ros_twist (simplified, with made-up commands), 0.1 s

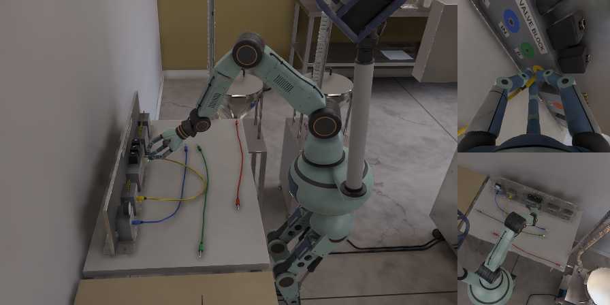R 630 -101 914, 79 4 -61, 35 -85 40, 11, tips 0 -11 149, 10 6 147, -16 8 149. Base. Camera 437 1266 1856, -7 -82 -57, -100 7 2

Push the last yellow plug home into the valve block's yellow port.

twist: {linear: {x: 0.011, y: 0.002, z: 0.001}, angular: {x: 0.00, y: 0.00, z: 0.00}}
gripper: {position: 0.000}
thumb: {thumb_x: 0.000, thumb_y: 0.000, thumb_z: 0.000}
index: {index_x: 0.000, index_y: 0.000, index_z: 0.000}
middle: {middle_x: 0.000, middle_y: 0.000, middle_z: 0.000}
cmd_vel: {linear: {x: 0.000, y: 0.000}, angular: {z: 0.00}}
